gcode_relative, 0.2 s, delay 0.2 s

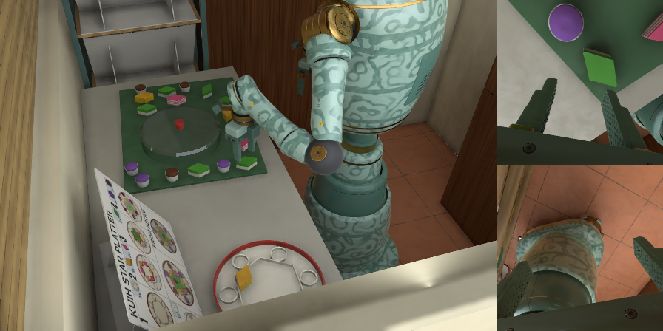R 293 -175 -8, 0 1 -100, 0 -100 -1, 110. L 205 385 89, -2 1 -100, -10 -99 -1, 50. Base. Camera -421 1286 1034, 42 -61 -67, -83 -56 0

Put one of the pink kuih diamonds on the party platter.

T2 G91 G1 X23.2 Y-34.5 Z-3.4 A0.0 B-0.1 C-7.7 S49.6
